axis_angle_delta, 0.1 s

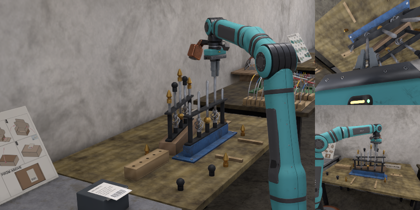R 625 -352 1096, 0 1 -100, 9 100 1, 11. Base. Camera -493 1232 1410, 67 -70 -23, -73 -68 -3

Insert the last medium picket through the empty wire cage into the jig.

position: 0.0 0.0 -0.3; gripper: 0.0
base: 0.0 0.0 0.0
